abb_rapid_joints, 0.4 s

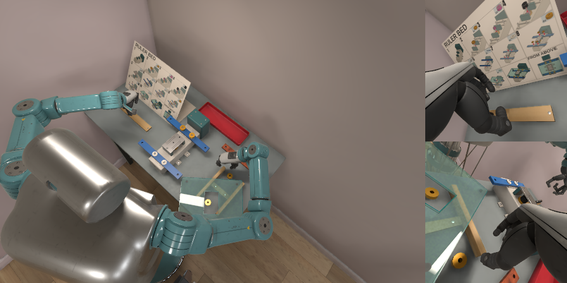R joints 36 53 -28 91 95 -89 -78, 425 -316 84, 1 0 -100, -11 99 0, 25, tips 15 19 124, 15 74 125, 6 43 74. L joints 75 43 -77 109 40 -81 72, 541 185 151, 0 0 -100, -99 -11 0, 21, tips 17 -22 106, 17 -72 107, 6 -43 74. Torso joints 319. Base. Camera 19 -303 1120, 44 7 -90, 30 -95 7
T_ROB_R: MoveAbsJ [35.8,53.4,-27.7,90.6,94.8,-88.6,-78.2], vmax, fine, tool0;
T_ROB_R: g_MoveTo 25.2;
T_ROB_R: Set_thumb [14.9,18.6,123.9];
T_ROB_R: Set_index [15.0,74.4,125.0];
T_ROB_R: Set_middle [6.1,43.3,74.1];
T_ROB_L: MoveAbsJ [75.2,43.1,-76.7,108.9,39.9,-80.8,71.9], vmax, fine, tool0;
T_ROB_L: g_MoveTo 20.9;
T_ROB_L: Set_thumb [16.7,-21.8,106.4];
T_ROB_L: Set_index [16.6,-72.3,107.4];
T_ROB_L: Set_middle [6.1,-43.1,73.7];
Set_torso [318.9];
Set_base [0.0,0.0,0.0];

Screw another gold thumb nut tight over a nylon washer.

T_ROB_R: MoveAbsJ [34.6,53.9,-29.2,83.7,95.3,-92.7,-93.7], vmax, fine, tool0;
T_ROB_R: Set_thumb [14.8,18.4,123.9];
T_ROB_R: Set_index [14.8,74.1,125.0];
T_ROB_R: Set_middle [5.8,43.2,74.0];
T_ROB_L: g_MoveTo 21.0;
T_ROB_L: Set_thumb [17.0,-21.7,106.4];
T_ROB_L: Set_index [16.5,-72.7,107.2];
T_ROB_L: Set_middle [6.2,-43.2,73.3];
Set_base [0.1,-0.1,0.0];
